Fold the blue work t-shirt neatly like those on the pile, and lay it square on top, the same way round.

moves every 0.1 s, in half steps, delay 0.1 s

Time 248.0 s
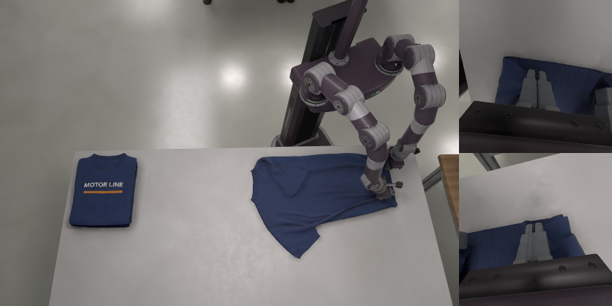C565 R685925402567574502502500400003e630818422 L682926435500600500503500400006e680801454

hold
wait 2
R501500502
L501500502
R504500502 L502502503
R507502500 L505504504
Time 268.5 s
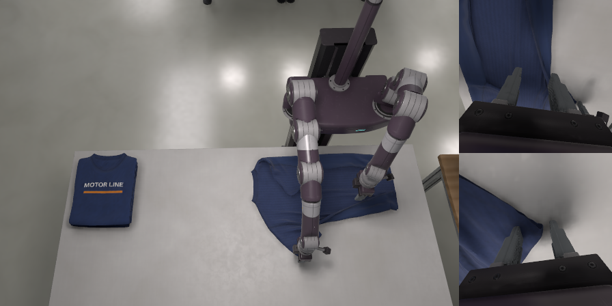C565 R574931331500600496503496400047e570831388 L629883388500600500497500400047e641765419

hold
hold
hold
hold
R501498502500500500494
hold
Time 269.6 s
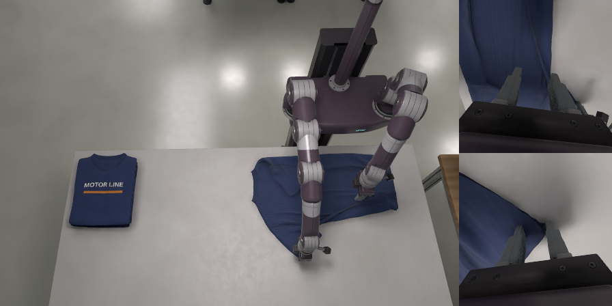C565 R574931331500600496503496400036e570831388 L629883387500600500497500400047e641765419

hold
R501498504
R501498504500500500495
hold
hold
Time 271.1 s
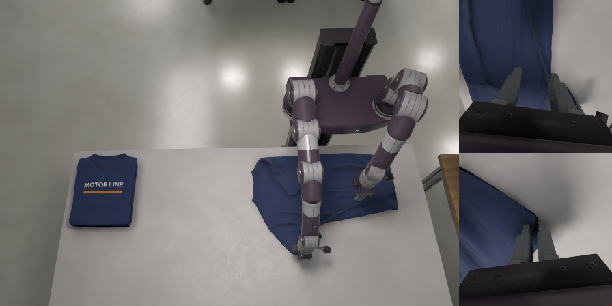C565 R574931332500600497503497400014e570830388 L629883387500600500497500400047e641765419

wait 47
R500498503498500501496
R501498504
R501498504500500500497
hold
R500496503500500500506
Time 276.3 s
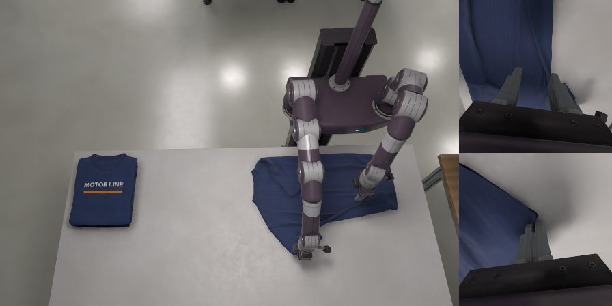C565 R574931332500600497503497400004e570829388 L629883387500600500497500400047e641765419

hold
R501498502
R501498502499500498497
hold
R500498503500500500505
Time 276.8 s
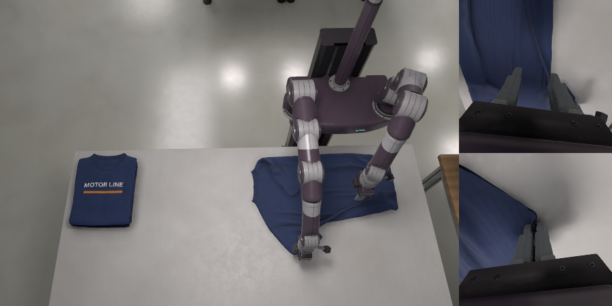C565 R574931332500600496503496400004e570829388 L629883387500600500497500400047e641765419

hold
hold
R501496502500500500497
hold
R501498504500500500504
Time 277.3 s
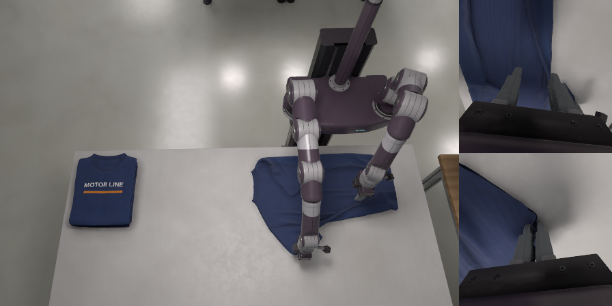C565 R574931332500600497503497400003e570829388 L629883387500600500497500400047e641765419

R501498504
hold
R501498502498500501495
R500498503
hold
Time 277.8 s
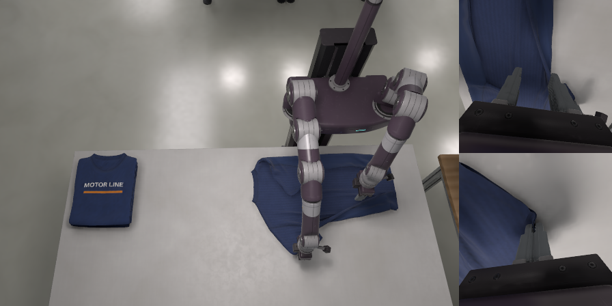C565 R574931332500600496503496400003e570829388 L629883387500600500497500400047e641765419

hold
hold
hold
R501492504
R499484506
R499472508
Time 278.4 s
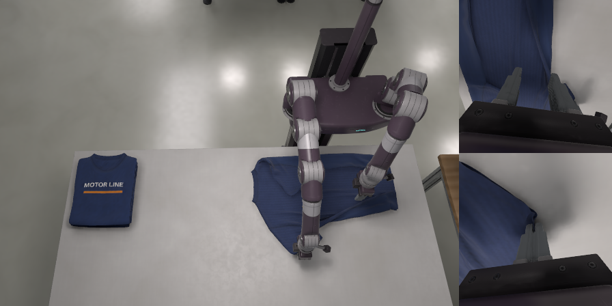C565 R574929333500600496503496400003e570826387 L629883387500600500497500400047e641765419

R497462512502500499500
R497450520
R495440524
R493438528
R494442532
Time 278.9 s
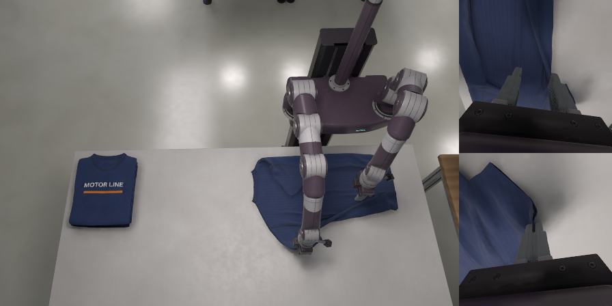C565 R573917337500600496503496400003e569809387 L629883387500600500497500400047e641765419

R493446535503500500500
R491448539
R490450544504500499500
R491450549
R490452554
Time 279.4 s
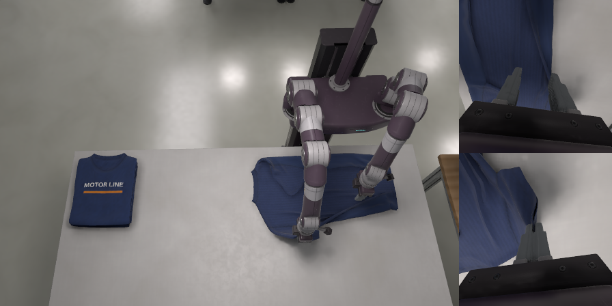C565 R571904348501600497503497400003e568791391 L629883387500600500497500400047e641765419

R491454559504500502500
R491462562506500501500
R491470562
R491482562
R492492560503500500500
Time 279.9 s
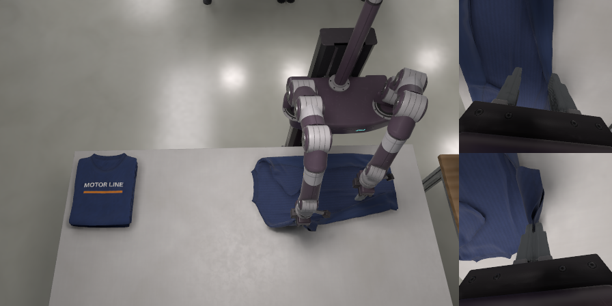C565 R568895361501600499503499400003e567779397 L629883387500600500497500400047e641765419

R493500562
R495506564
R496512565
R496514565
R496518565
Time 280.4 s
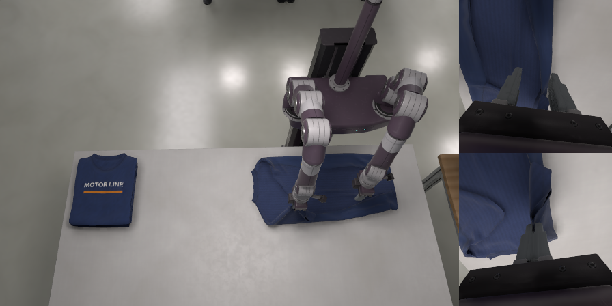C565 R566897377500600500503500400003e566774400 L629883387500600500497500400047e641765419

R497520567
R497522564
R498522561
R497524560
R498524558
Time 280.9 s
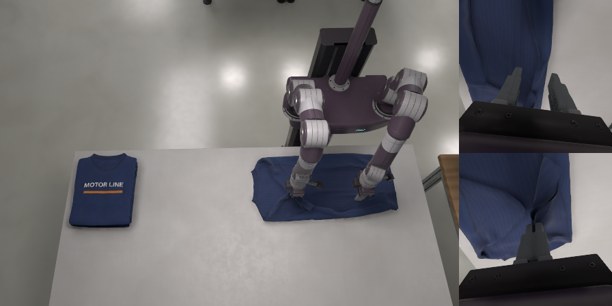C565 R565903394500600500503500400003e565777400 L629883387500600500497500400047e641765419

R499528556
R498532554
R498536554
R498538551
R500542550e497560475 Le501500502
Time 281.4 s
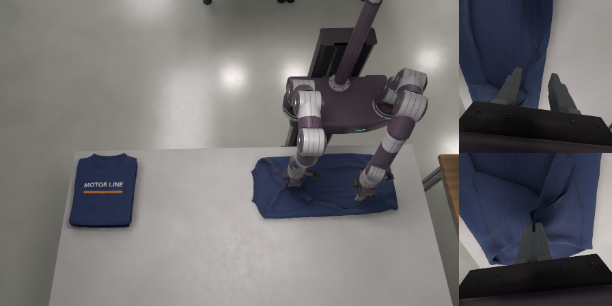C565 R564913408500600500503500400003e564785397 L629883387500600500497500400047e641765419

R500542547
R499538543
R499530533
R499520523
R501512514
